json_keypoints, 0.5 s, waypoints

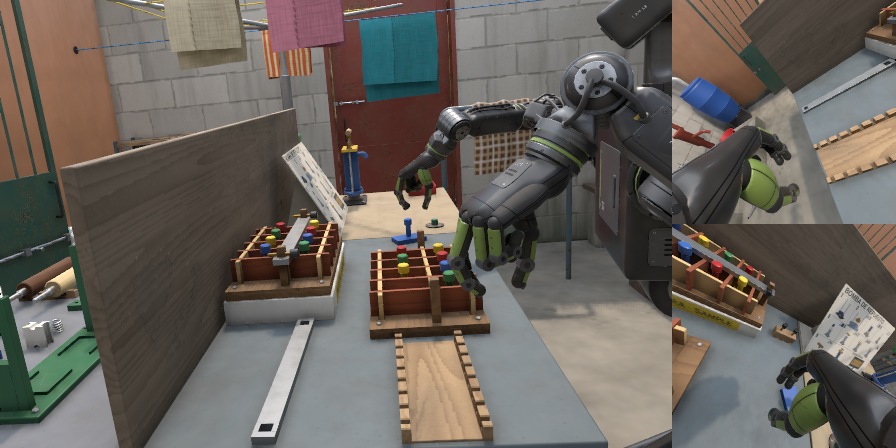R 488 -337 131, 0 1 -100, 99 -17 0, 34, tips 15 22 125, 24 71 125, 6 71 125, -10 40 66, -21 40 60. L 298 446 214, 0 -1 -100, -93 -35 0, 33, tips 15 -23 125, 23 -71 126, 7 -71 125, -10 -40 66, -22 -39 59. Base. Camera 304 1047 436, 27 -93 -24, -96 -26 -9
{"right": {"points": [487.6, -338.1, 251.4, 461.2, -332.4, 131.3, 514.9, -341.8, 131.5], "thumb": [15.2, 21.8, 124.7], "index": [24.0, 71.0, 125.2], "middle": [6.2, 71.5, 124.9], "ring": [-9.9, 40.1, 66.0], "little": [-21.1, 39.5, 59.7]}, "left": {"points": [298.0, 447.4, 334.4, 272.9, 436.9, 214.5, 322.8, 455.9, 214.3], "thumb": [15.1, -22.5, 124.7], "index": [23.3, -70.9, 125.7], "middle": [6.7, -71.0, 125.3], "ring": [-9.8, -40.1, 65.8], "little": [-21.7, -39.0, 59.3]}, "base": [0.0, 0.0, 0.000]}

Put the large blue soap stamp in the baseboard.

{"right": {"points": [524.5, -444.3, 228.4, 496.9, -443.2, 108.5, 551.8, -443.6, 108.4], "thumb": [15.2, 21.6, 124.7], "index": [24.0, 71.4, 125.2], "middle": [6.2, 71.3, 124.9], "ring": [-10.0, 40.1, 65.6], "little": [-21.6, 39.5, 58.9]}, "left": {"points": [298.2, 447.0, 334.4, 272.7, 436.4, 214.5, 323.1, 455.5, 214.2], "thumb": [15.1, -22.2, 124.8], "index": [23.7, -71.4, 125.8], "middle": [6.7, -71.1, 125.3], "ring": [-9.9, -40.1, 66.1], "little": [-21.1, -39.7, 58.5]}}
